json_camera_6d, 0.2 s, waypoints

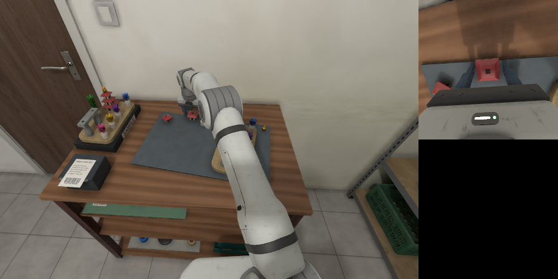R -81 -125 999, 3 55 84, 98 13 -13, 66. Camera 651, 0 -71 -71
{"arm": {"position": [-0.081, -0.125, 0.999], "rotation": [0.182, -0.827, 0.532, 0.983, 0.134, -0.128], "gripper": 0.066}}

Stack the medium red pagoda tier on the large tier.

{"arm": {"position": [-0.081, -0.125, 0.998], "rotation": [0.182, -0.827, 0.531, 0.983, 0.134, -0.128], "gripper": 0.028}}
